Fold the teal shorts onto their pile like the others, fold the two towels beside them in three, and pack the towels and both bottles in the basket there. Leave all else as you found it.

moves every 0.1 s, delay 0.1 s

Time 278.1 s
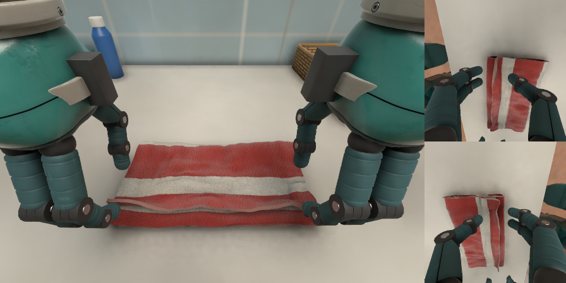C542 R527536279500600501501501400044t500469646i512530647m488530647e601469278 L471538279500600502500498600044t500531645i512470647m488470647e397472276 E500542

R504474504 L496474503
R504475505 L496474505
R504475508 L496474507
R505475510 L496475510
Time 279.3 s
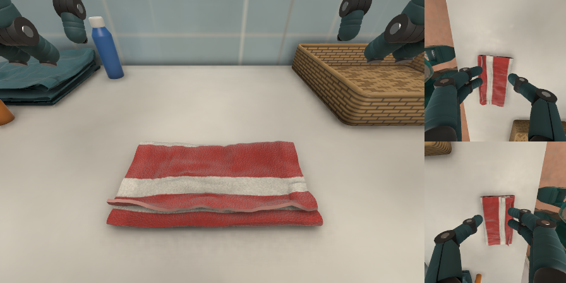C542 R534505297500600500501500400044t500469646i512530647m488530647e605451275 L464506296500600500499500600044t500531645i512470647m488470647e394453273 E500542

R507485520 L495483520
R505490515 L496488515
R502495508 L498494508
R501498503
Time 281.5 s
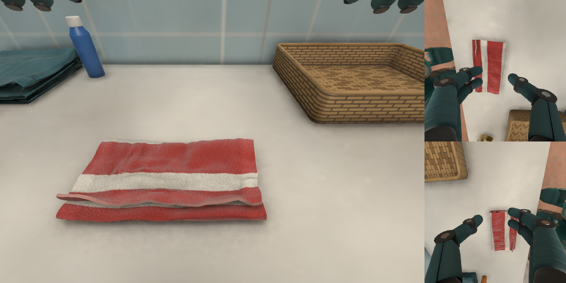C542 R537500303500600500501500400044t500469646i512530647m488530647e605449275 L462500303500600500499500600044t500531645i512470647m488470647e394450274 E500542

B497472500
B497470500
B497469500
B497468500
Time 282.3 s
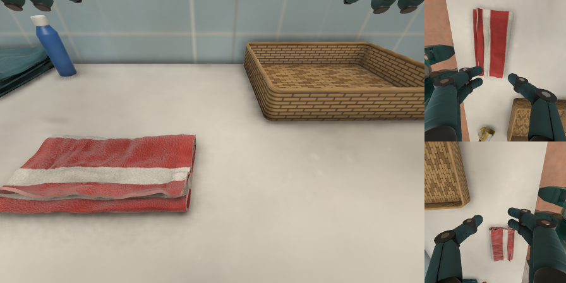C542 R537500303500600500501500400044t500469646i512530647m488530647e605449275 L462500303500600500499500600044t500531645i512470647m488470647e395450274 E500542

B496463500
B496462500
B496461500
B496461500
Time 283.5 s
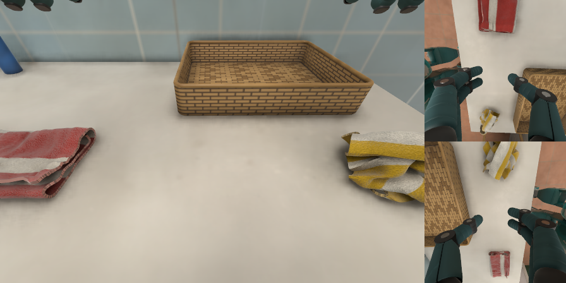C542 R537500303500600500501500400044t500469646i512530647m488530647e607449274 L462500303500600500499500600044t500531645i512470647m488470647e396450273 E500542

B496460500
B496461500
B496462500
B496462500
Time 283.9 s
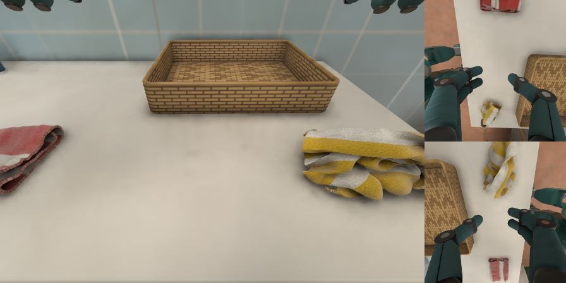C542 R537500303500600500501500400044t500469646i512530647m488530647e607449274 L462500303500600500499500600044t500531645i512470647m488470647e396450273 E500542

B496462500
B496463500
B496464499
B496466499
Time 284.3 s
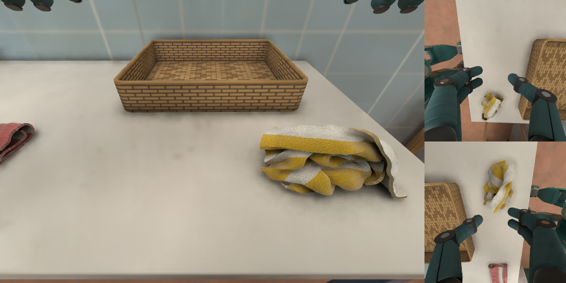C542 R537500303500600500501500400044t500469646i512530647m488530647e606449274 L462500303500600500499500600044t500531645i512470647m488470647e396450273 E500542

B497467500
B497468500
B497469500
B497470500
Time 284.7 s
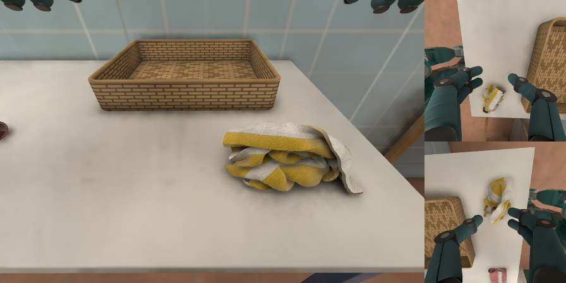C542 R537500303500600500501500400044t500469646i512530647m488530647e605449275 L462500303500600500499500600044t500531645i512470647m488470647e394450274 E500542

B497471500
B497473500
B497475500
B497476500
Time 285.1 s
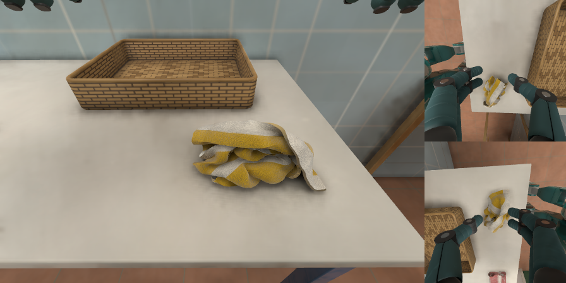C542 R537500303500600500501500400044t500469646i512530647m488530647e606449275 L462500303500600500499500600044t500531645i512470647m488470647e396450273 E500542

B498478500
B498480500
B498481500
B498483500
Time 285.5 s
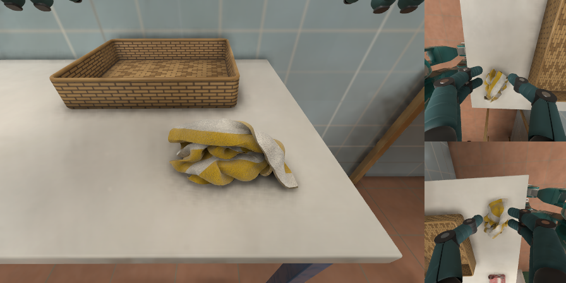C542 R537500303500600500501500400044t500469646i512530647m488530647e605449275 L462500303500600500499500600044t500531645i512470647m488470647e394450274 E500542

B499485500
B499487500
B499489500
B499491500
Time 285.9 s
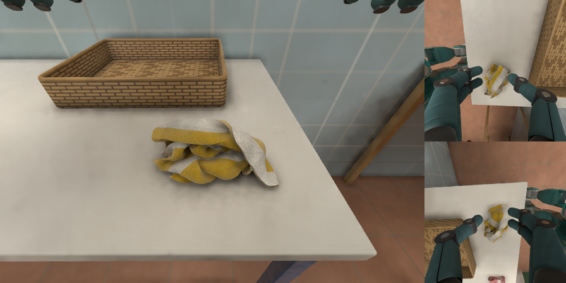C542 R537500303500600500501500400044t500469646i512530647m488530647e605449275 L462500303500600500499500600044t500531645i512470647m488470647e394450274 E500542

B499493500
B499495500
B499496500
hold
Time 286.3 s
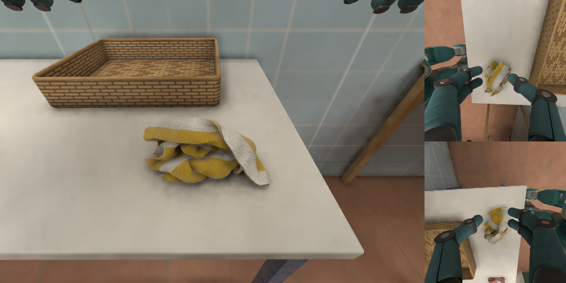C542 R537500303500600500501500400044t500469646i512530647m488530647e605449275 L462500303500600500499500600044t500531645i512470647m488470647e394450274 E500542

hold
hold
hold
hold
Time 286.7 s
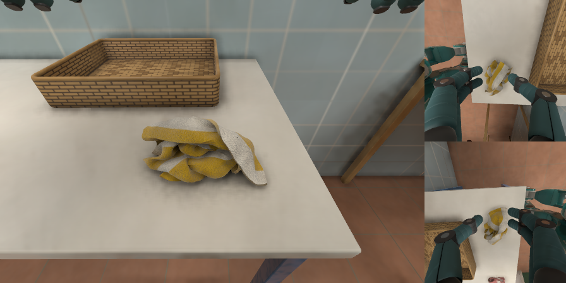C542 R537500303500600500501500400044t500469646i512530647m488530647e605449275 L462500303500600500499500600044t500531645i512470647m488470647e394450274 E500542

hold
hold
B502500500
B504500500
B507500500
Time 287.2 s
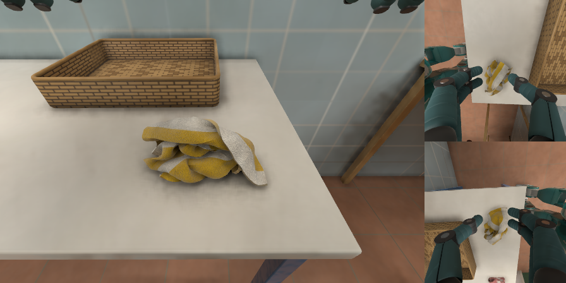C541 R537500303500600500501500400044t500469646i512530647m488530647e605449275 L462500303500600501499499600044t500531645i512470647m488470647e394450274 E500542

B508500500
B509500500
B510500500
B510500500
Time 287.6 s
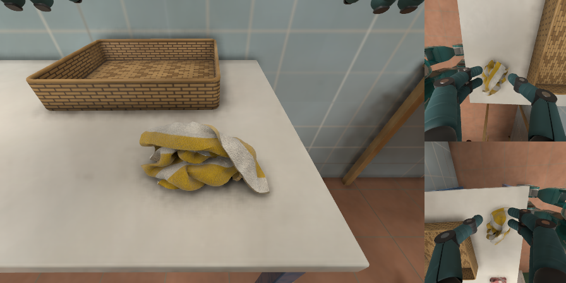C541 R537500303500600500501500400044t500469646i512530647m488530647e605449275 L462500303500600500499500600044t500531645i512470647m488470647e394450274 E500542

B509500500
B507500500
B506500500
B504500500
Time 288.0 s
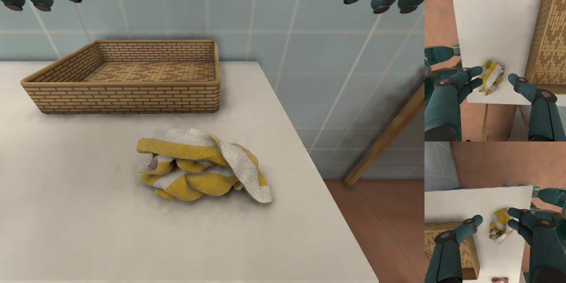C542 R537500303500600500501500400044t500469646i512530647m488530647e605449275 L462500303500600500499500600044t500531645i512470647m488470647e394450274 E500542

hold
hold
hold
hold
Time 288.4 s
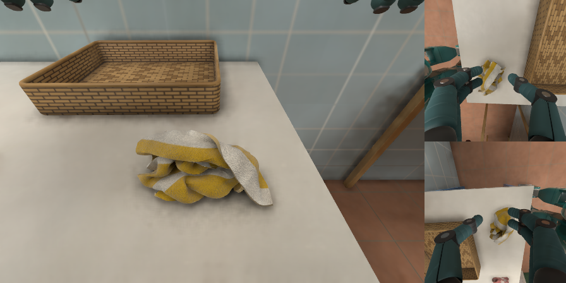C541 R537500303500600500501500400044t500469646i512530647m488530647e605449275 L462500303500600500499500600044t500531645i512470647m488470647e394450274 E500542

hold
hold
hold
hold
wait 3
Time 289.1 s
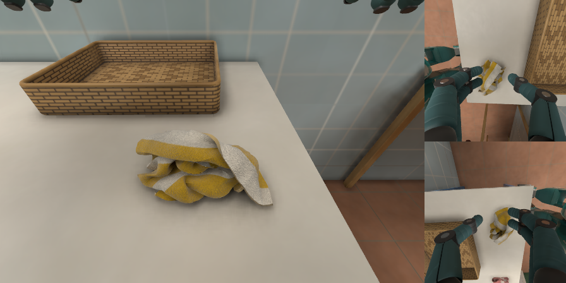C542 R537500303500600500501500400044t500469646i512530647m488530647e605449275 L462500303500600500499500600044t500531645i512470647m488470647e394450274 E500542

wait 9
R497500497 L501501502497498499500
R494501493t500501500i500499500m500499500 L503502505494496498500
R491502489 L504504508490494497500
R489503486t500502499i500498499 L505505510488493496500
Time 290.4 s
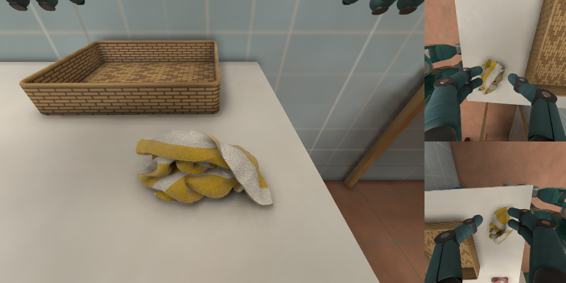C542 R535500302500600500501500400044t500469646i512530647m488530647e604449275 L462501304501600496496504600044t500531645i512470647m488470647e395451274 E500542

R488504485t500501500i500499500m500499500 L505507511487492496500
R488505486t500501500i500499500 L505509511487491496500
R488507487m500498500 L505511510486491496500
R489508488t500501500 L504513509486492495500
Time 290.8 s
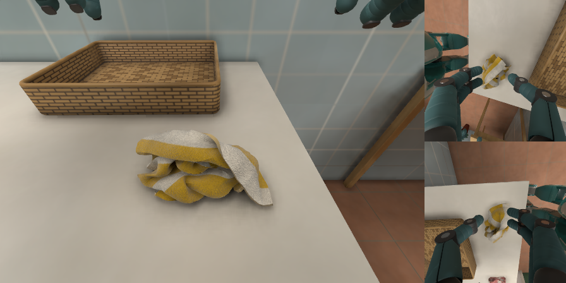C542 R530502295500600500501500400041t500471646i512528647m488529647e601450277 L465504308510596475484527595044t500531645i512470647m488470647e401457279 E500542

R490510488t500504499i500496499m500496499 L504515508487492495500
R490511489t500501500i500499500m500499500 L503516508487492496500
R491511490i500499500m500499500 L503517507487492496500
R491512491t500500501 L503517507487492496500
